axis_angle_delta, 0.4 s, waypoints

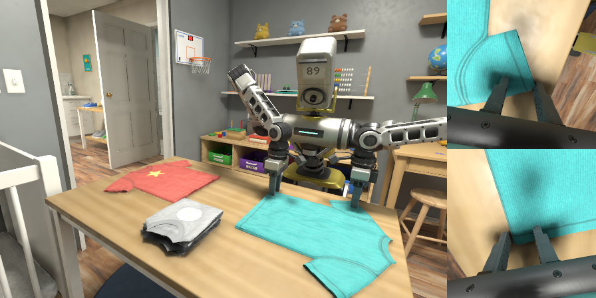R 352 -38 798, 0 -1 -100, 100 0 0, 36. L 275 207 798, 0 0 -100, -100 0 0, 39. Base. Camera 1069 207 1143, -81 -53 -26, -55 84 2

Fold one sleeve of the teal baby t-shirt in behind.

right position: 0.1 0.1 -0.5; rotation: 0.17 -0.18 0.97 0.6
left position: 0.1 -0.1 -0.5
base: 0.0 0.0 0.0
